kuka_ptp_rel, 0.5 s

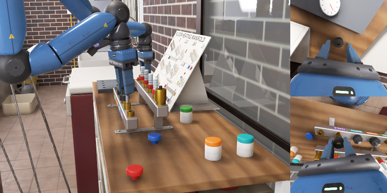R joints -19 -8 126 0 -113 0, 370 -114 1029, 9 3 -100, -33 94 0, 33. L joints 33 38 46 0 -84 -24, 551 527 942, 0 0 -100, -17 99 0, 52. Torso joints 834. Base. Camera 246 -1114 1261, 17 95 -25, 98 -19 -2

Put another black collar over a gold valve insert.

R: PTP_REL {A1 0.00, A2 1.81, A3 -4.94, A4 -0.03, A5 -1.20, A6 -0.01}
R: GRIP(0.0)
L: PTP_REL {A1 0.00, A2 -0.18, A3 0.40, A4 0.00, A5 -0.19, A6 0.00}
